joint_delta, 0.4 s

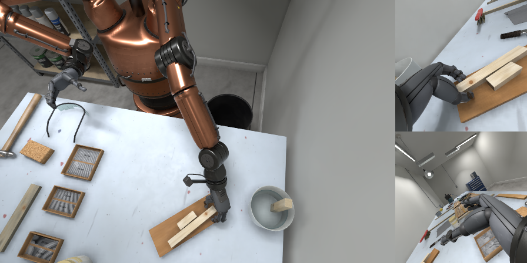R joints 28 59 33 141 -18 -94 33, 478 -39 260, 67 74 -1, 74 -66 12, 81, tips 13 -10 103, 18 89 104, 3 90 105, -11 90 102. L joints 15 82 -50 41 78 21 -17, 694 457 30, 31 -27 -91, -67 -74 -1, 33, tips 13 -16 104, 20 -62 105, 6 -62 105, -8 -34 56. Torso joints 153. Camera 755 460 749, -43 -14 -89, -22 97 -5

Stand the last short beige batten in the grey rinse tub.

L500500500500500500500489t500495500i500507500m500508500r500500500
